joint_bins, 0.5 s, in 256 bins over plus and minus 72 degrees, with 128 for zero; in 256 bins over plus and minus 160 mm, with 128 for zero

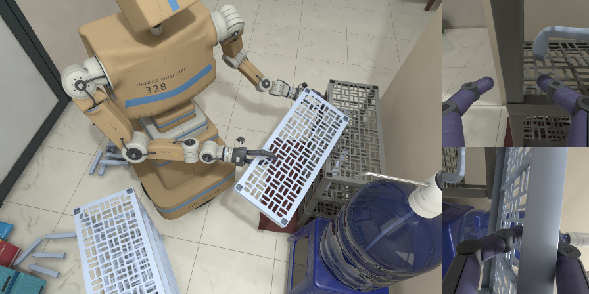R joints 35 -8 -64 69 13 -2 20, 498 183 662, 67 75 1, 0 -1 100, 0, tips 0 4 139, 0 16 149. L joints -15 17 22 74 24 6 127, 286 690 476, 65 72 -24, 74 -67 0, 50, tips 0 33 146, 0 -33 147. Torso joints 232. Camera 872 -267 1588, -47 29 -83, 54 84 -1

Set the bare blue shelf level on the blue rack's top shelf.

128 128 128 128 128 128 128 0 128 128 128 128 128 128 107 125 122 146 136 140 125 103 128 128 128 128 128 128 128
